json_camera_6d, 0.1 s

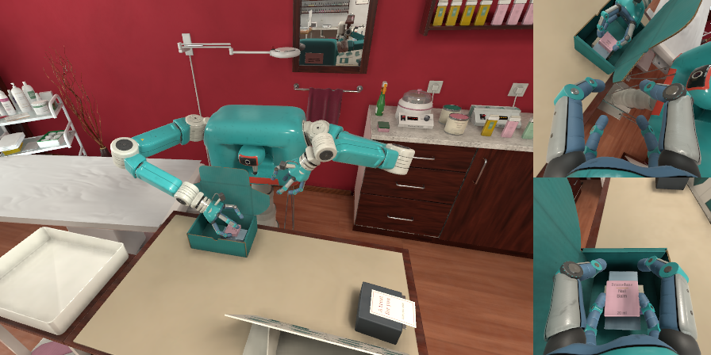R -119 180 1042, 81 56 17, -54 83 -15, 64, tips 0 -37 123, 36 0 123, 0 40 123, -40 0 123. L 57 26 977, -56 56 61, -77 -62 -13, 66, tips 0 40 123, 39 0 123, 0 -39 123, -40 0 123. Base. Camera 817, -4 -83 -56
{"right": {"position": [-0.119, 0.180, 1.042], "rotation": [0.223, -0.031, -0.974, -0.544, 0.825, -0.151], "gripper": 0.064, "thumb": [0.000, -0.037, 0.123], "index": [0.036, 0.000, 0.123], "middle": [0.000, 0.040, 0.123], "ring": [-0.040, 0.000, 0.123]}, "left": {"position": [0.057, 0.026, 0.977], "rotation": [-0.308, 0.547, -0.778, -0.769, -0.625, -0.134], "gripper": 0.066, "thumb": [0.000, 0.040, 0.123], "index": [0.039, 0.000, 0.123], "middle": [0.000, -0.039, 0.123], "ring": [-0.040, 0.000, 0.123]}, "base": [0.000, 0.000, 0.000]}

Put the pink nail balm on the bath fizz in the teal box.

{"right": {"position": [-0.119, 0.181, 1.041], "rotation": [0.223, -0.032, -0.974, -0.545, 0.825, -0.151], "gripper": 0.049, "thumb": [0.000, -0.037, 0.123], "index": [0.037, 0.000, 0.123], "middle": [0.000, 0.006, 0.111], "ring": [-0.006, 0.000, 0.111]}, "left": {"position": [0.057, 0.026, 0.977], "rotation": [-0.308, 0.547, -0.778, -0.769, -0.625, -0.135], "gripper": 0.066, "thumb": [0.000, 0.039, 0.123], "index": [0.040, 0.000, 0.123], "middle": [0.000, -0.039, 0.123], "ring": [-0.040, 0.000, 0.123]}, "base": [0.000, 0.000, 0.000]}
